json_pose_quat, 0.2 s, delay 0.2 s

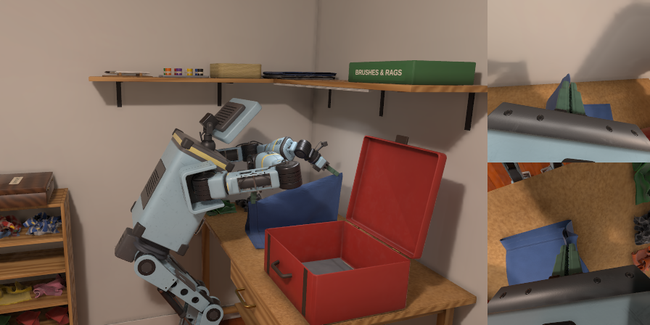R 342 -23 173, 2 25 -97, 6 97 25, 3. L 758 -53 293, 79 -21 -57, -25 -97 0, 2. Base. Camera -244 -1864 767, 27 94 -21, 96 -28 2
{"right": {"position": [0.342, -0.023, 0.173], "rotation": [0.005, 0.031, 0.992, 0.124], "gripper": 0.003}, "left": {"position": [0.758, -0.053, 0.293], "rotation": [0.059, 0.880, -0.111, 0.458], "gripper": 0.002}, "base": [0.000, 0.000, 0.000]}

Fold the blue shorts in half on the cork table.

{"right": {"position": [0.340, 0.005, 0.173], "rotation": [0.005, 0.031, 0.992, 0.125], "gripper": 0.006}, "left": {"position": [0.756, -0.025, 0.293], "rotation": [0.059, 0.879, -0.111, 0.459], "gripper": 0.000}, "base": [0.002, -0.026, 0.000]}
